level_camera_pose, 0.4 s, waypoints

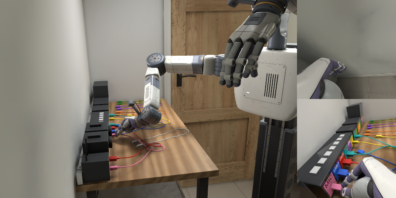R -167 510 1123, -74 67 -12, -16 0 99, 0, tips 11 38 125, 16 52 126, 6 44 69, -9 41 61, -21 40 55. L 204 117 547, 0 100 0, 77 0 64, 96, tips 15 12 123, 21 -106 124, 4 -106 125, -13 -107 122, -28 -104 102. Base. Camera 551, -1 29 96, 100 2 0
R458628531426567488484500599000t500500500i500500500m500500500r500500500l500500500 L551529387500600500577500564096t500500500i500500500m500500500r500500500l500500500 B500500500

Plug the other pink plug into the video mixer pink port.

R458628530426566488484500599000t505512497i502491497l500499500 L550530387500600500577500564096
